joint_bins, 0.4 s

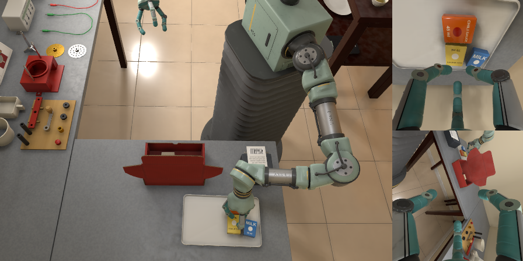R joints 29 66 -16 103 153 -92 24, 434 -278 274, 11 87 -47, 87 14 48, 89, tips 0 -53 147, 45 26 147, -45 26 147. L joints 54 76 -70 107 86 -99 74, 421 538 88, 13 36 -92, -97 -13 -18, 31, tips 0 26 144, 21 -9 144, -18 -11 143. Torso joints 487. Base. Camera 697 699 1236, -21 -42 -88, -92 39 4

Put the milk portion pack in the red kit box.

129 127 127 127 128 127 128 160 128 128 128 128 128 128 128 128 128 127 141 130 165 133 128 115 85 128 134 130 136 122 131 120 124 131 128 128 128 128
